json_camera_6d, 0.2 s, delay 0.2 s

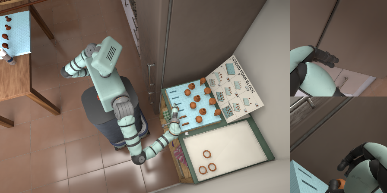R 212 77 1353, 14 -39 91, 8 -91 -40, 10, tips 15 23 91, 15 56 92, 6 36 62. L -326 -233 1798, 6 9 99, -92 40 2, 81, tips 13 10 103, 18 -89 104, 3 -90 105. Base. Camera 2216, -3 -42 -91
{"right": {"position": [0.212, 0.077, 1.353], "rotation": [-0.988, -0.124, 0.095, 0.075, -0.911, -0.405], "gripper": 0.010, "thumb": [0.015, 0.023, 0.091], "index": [0.015, 0.056, 0.092], "middle": [0.006, 0.036, 0.062]}, "left": {"position": [-0.326, -0.233, 1.798], "rotation": [0.396, 0.912, -0.108, -0.916, 0.400, 0.023], "gripper": 0.081, "thumb": [0.013, 0.010, 0.103], "index": [0.018, -0.089, 0.104], "middle": [0.003, -0.090, 0.105]}, "base": [0.000, 0.000, 0.000]}

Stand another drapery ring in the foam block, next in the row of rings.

{"right": {"position": [0.210, 0.117, 1.373], "rotation": [-0.870, -0.434, 0.234, 0.205, -0.751, -0.628], "gripper": 0.010, "thumb": [0.015, 0.023, 0.091], "index": [0.015, 0.056, 0.092], "middle": [0.006, 0.037, 0.061]}, "left": {"position": [-0.326, -0.233, 1.798], "rotation": [0.395, 0.912, -0.109, -0.916, 0.400, 0.022], "gripper": 0.081, "thumb": [0.013, 0.010, 0.103], "index": [0.018, -0.089, 0.104], "middle": [0.003, -0.090, 0.105]}, "base": [0.000, 0.000, 0.000]}
